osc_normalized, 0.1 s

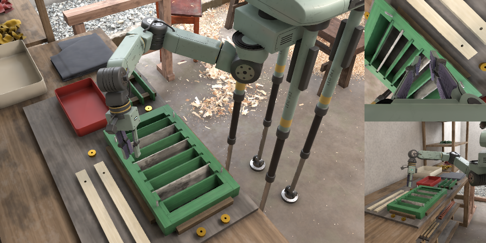R 742 61 136, 2 30 -95, 62 -75 -23, 21. Base. Camera 1007 747 981, -39 -59 -71, -83 56 0

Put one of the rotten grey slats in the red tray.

[-0.067, -0.121, 0.001, 0.060, 0.051, -0.144, 0.64, 0.000, 0.000, 0.000]
